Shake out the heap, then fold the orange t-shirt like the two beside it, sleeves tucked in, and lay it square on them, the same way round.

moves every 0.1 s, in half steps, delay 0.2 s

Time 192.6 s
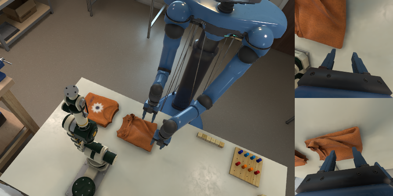C557 R527811404486591461593499464052e555793496 L539809362482598493592515465051e609768417

R551512482505500512500 L472516507500502496500
R539508488506500508500 L478512507
R518504495
R504500498 L498500502
hold
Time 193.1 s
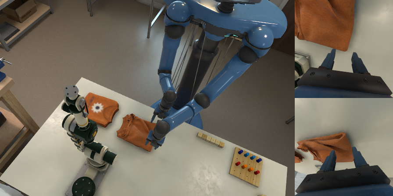C557 R540814400475591467593512464052e555793492 L532814363485599494593512464051e603763416

hold
R500510500 L500512500
R502522500 L500524500
R502530500 L502532500
R502532500 L502534502
R502532500 L500534502
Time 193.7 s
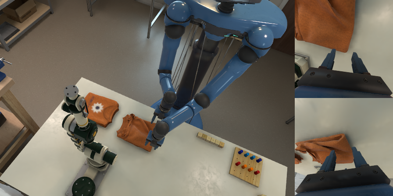C557 R541816400476592468593512464052e555793493 L531817363485599494593512464051e603763416

R502530500 L500534502
R502528498498498500500 L500530502502498500500
R502526498 L502526502
L500514500
R500504502
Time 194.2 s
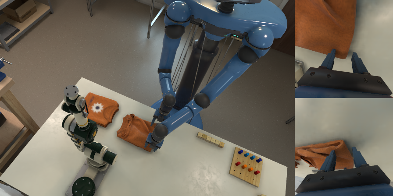C557 R541824399476591468593512464052e555793496 L531825364485599495593512464051e603763416

L500500500
hold
hold
hold
hold
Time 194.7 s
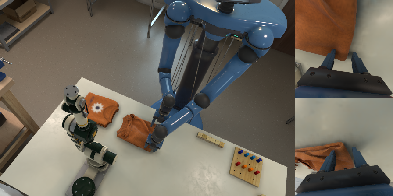C557 R541827399476591467593512465052e555793496 L532828364485599495593512465051e603763416

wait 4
R500502500 L500500500
R500504498 L500502500
hold
hold
R500500500 L500502500
R498502500
R498502500500500500493 L500502500500500500494
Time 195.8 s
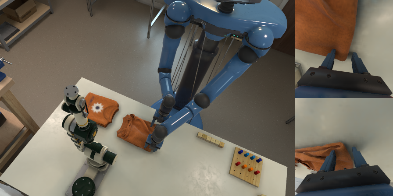C557 R541828399476591467593512465052e555793496 L531829364485599495593512465051e603763416

R500502500
L500500500
hold
hold
R500502498 L500502500
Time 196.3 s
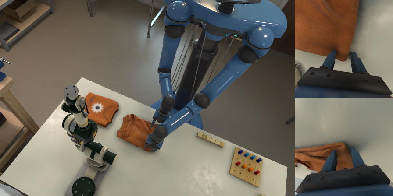C557 R541828399476591467593512465045e555793496 L531829364485599495593513465045e603762416

R500502498500500500494 L500504500500500500493
R500502500
R500502500
L500502500
R500502500 L500504500
R498504500 L500504500
